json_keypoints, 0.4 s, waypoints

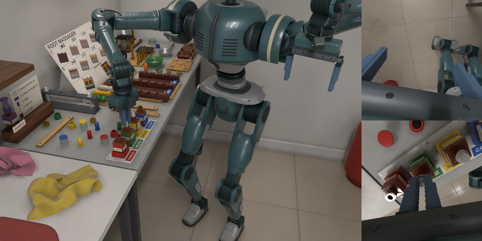R 457 -178 106, 0 0 -100, -100 -1 0, 11. L 305 396 373, 0 0 -100, 0 -100 0, 110. Base. Camera 1174 567 753, -70 -48 -53, -57 82 1
{"right": {"points": [456.5, -177.4, 225.8, 472.3, -177.8, 105.8, 441.3, -178.1, 105.8]}, "left": {"points": [304.5, 396.3, 492.8, 304.6, 331.3, 372.8, 304.5, 461.3, 372.8]}, "base": [0.0, 0.0, 0.000]}

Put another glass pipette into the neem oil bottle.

{"right": {"points": [456.4, -177.5, 225.8, 478.3, -177.8, 105.9, 435.1, -178.2, 105.8]}, "left": {"points": [304.6, 396.2, 492.7, 304.7, 331.3, 372.7, 304.6, 461.3, 372.8]}, "base": [-0.1, 0.0, 0.000]}
